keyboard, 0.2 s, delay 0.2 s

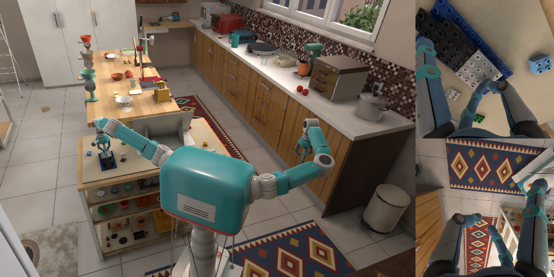R 608 1000 1334, -1 100 1, -95 -1 32, 19, tips 0 -16 123, 92 0 112, 0 16 123, -96 0 109. L -647 1137 1497, 0 100 0, -90 0 -43, 0, tips 0 5 123, 95 0 109, 0 -5 123, -96 0 109. Base. Camera 1202, 2 56 83, 100 -4 0

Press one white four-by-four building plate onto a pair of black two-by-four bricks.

R> x1 L> f8 thumb 0 -4 -2 index -3 0 2 middle 0 7 -3
